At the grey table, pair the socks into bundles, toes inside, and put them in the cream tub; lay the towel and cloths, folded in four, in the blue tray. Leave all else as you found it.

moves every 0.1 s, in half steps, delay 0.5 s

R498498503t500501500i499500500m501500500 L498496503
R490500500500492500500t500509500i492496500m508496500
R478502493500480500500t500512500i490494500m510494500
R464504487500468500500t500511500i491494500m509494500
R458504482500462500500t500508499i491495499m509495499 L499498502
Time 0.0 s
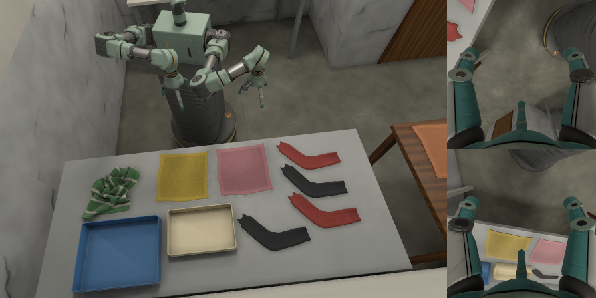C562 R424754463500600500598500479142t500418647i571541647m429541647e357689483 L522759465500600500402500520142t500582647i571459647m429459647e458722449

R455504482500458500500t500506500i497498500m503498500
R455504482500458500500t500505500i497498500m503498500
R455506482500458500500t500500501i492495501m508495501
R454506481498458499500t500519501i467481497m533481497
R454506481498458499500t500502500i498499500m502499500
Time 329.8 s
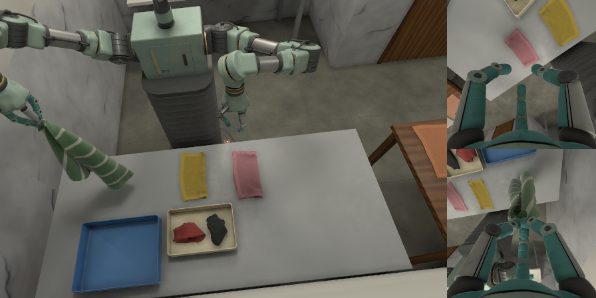C562 R348653357500600500418500557000t500493647i506500645m494509647e326620419 L496696378502598483400503508040t500528647i525486647m476486647e555659419

hold
hold
R502496504498502499500 L499498502500500503500t500501500m499499500
R512494504498506499500 L498502503501496511500t500509500i508496500m492495500
R525492507500512500500 L493510505504490521500t500515500i513493500m487492500
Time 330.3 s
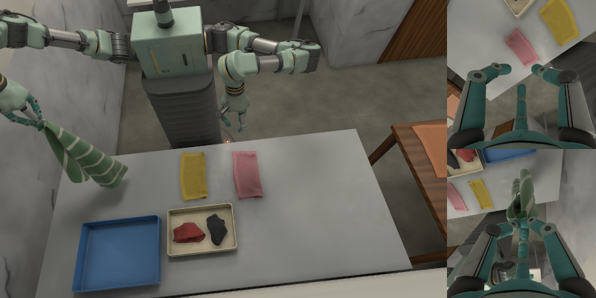C562 R348653357500600500418500557000t500493647i506500645m494509647e326620419 L496696378502598483400503508040t500528647i525486647m476486647e555659419

R534490509500516500500 L492514507505488529500
R541490509500520500500 L491516505507486533500m493496500
R541490509500520500500 L492518504506486535500
R541490509500520500500 L491518505506486535500i501499500
R541490509500520500500 L489518504506486535500
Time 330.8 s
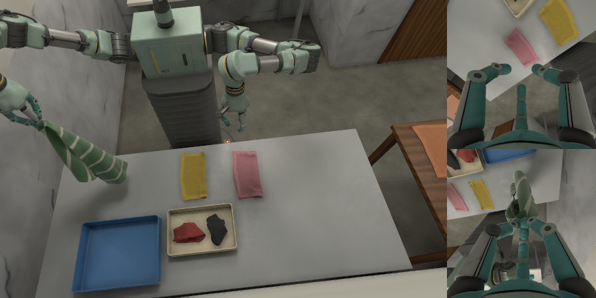C562 R348653357500600500419501558000t500493647i506500645m494509647e326620419 L496696378499599483400500507048t500533647i528484647m472484647e556661420

R539490508500520500500 L488516506506484535500
R538490510500520500500 L488518506507484536500
R538490510500520500500 L488518506507484536500
R540492511500520500500 L488518506507486536500
R541492509500520500500 L488518506506486535500
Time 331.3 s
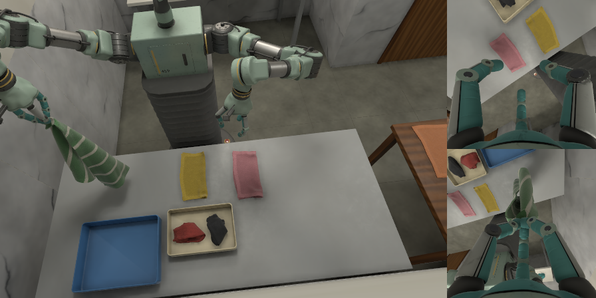C562 R356652358500600500427500568000t500493647i506500645m494509647e328619418 L494700379479597486402478498070t500543647i537479647m463479647e560672423

R539492508500520500500 L488518506506486535500
R539492508500520500500 L489518507506486535500
R538490510498520499500m530475466 L488518506507486536500
R538490510498520499500 L488520506507486536500
R538490510498520499500 L488520506506486535500
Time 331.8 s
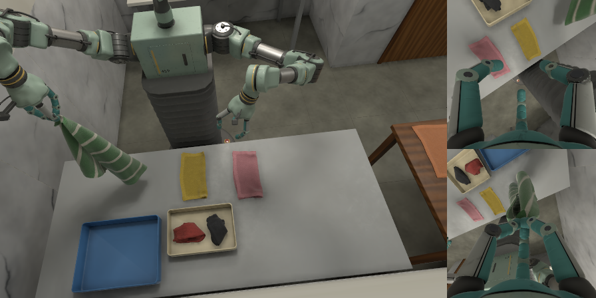C562 R364650359500600500437500577000t500493647i506500645m495510647e331618416 L491703379457590487411456486070t500543647i537479647m463479647e564682429

R537492509501520498500 L488520506506484535500
R537492509501520498500m529475467 L488518506506484535500
R538492510500520500500 L488520506507486536500
R539492508500520500500 L488520506506486535500
R538492510500520500500 L485520506506486535500
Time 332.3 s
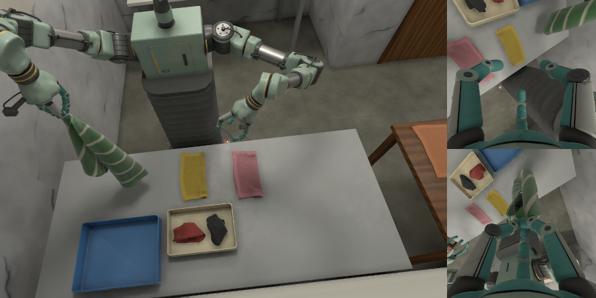C562 R372649361500600500448500585000t500493647i506499645m498509645e335617415 L488707380439578486426437476070t500543647i537479647m463479647e567691436

R537492509500520500500 L487520507506484535500
R537490509500520500500 L485520506507484536500
R537490509500520500500 L485520506507486536500
R537490509500520500500 L485520506506486535500
R538492510500520500500 L485520506506486535500
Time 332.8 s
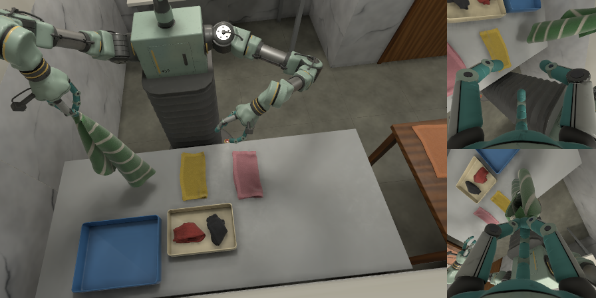C562 R379648362500600500460500592000t500493647i506499645m499509645e339616413 L485711380423562482445423467070t500543647i537479647m463479647e570699445

R538492510498520499500 L485520506506486535500
R537492509498520499500 L484520508506486535500
R537492509500520500500 L484520508506486535500
R537492509501520498500 L484520508507484536500
R535492510501520498500 L485520506507486533500
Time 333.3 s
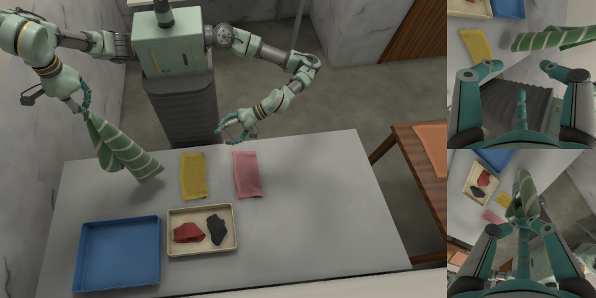C562 R387647363500600500473500596000t500493647i506499645m499509645e343615411 L482715381413543477469414459070t500543647i537479647m463479647e571705454

R525494507 L488514506506488525500
hold
hold
hold
hold
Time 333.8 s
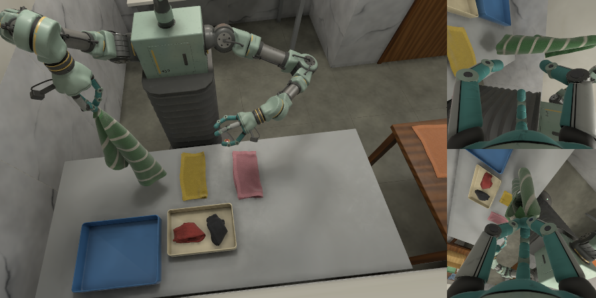C562 R395646364500600500486500599000t500493647i506499645m499509645e348614409 L480719382407522469494412453070t500543647i537479647m463479647e570713461

hold
hold
hold
R496498505
R493498505
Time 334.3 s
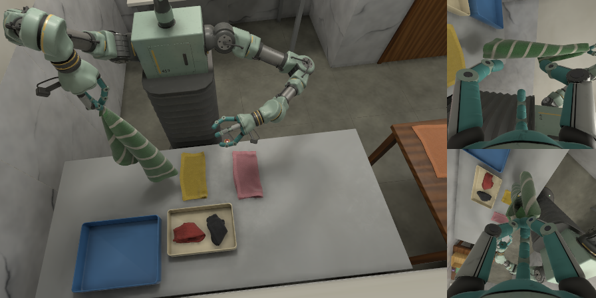C562 R398645364500600500491500600000t500493647i506499645m499509645e350614409 L479720382407515466504413452070t500543647i537479647m463479647e569715463

hold
R495498503
hold
hold
hold
